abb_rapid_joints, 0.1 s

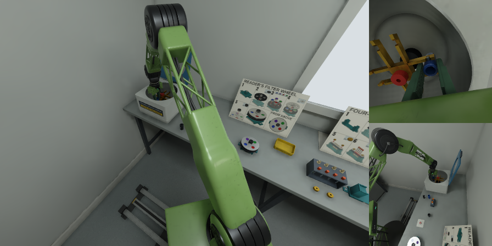R joints -13 49 88 0 42 147, 936 198 116, 0 0 -100, -72 70 0, 28. Torso joints 672. Base. Head -12 46. Camera 19 178 794, 68 -14 -72, -21 -98 0
MoveAbsJ [-12.7,49.2,88.5,0.3,42.1,146.8], vmax, fine, tool0;
g_MoveTo 28.1;
Set_torso [671.6];
Set_base [0.0,0.0,0.0];
Set_head [-12.0,46.1];

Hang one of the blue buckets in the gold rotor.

MoveAbsJ [-12.7,49.3,88.7,0.3,41.7,146.8], vmax, fine, tool0;
g_MoveTo 17.6;
Set_base [0.0,0.2,0.0];
Set_head [-11.8,45.9];
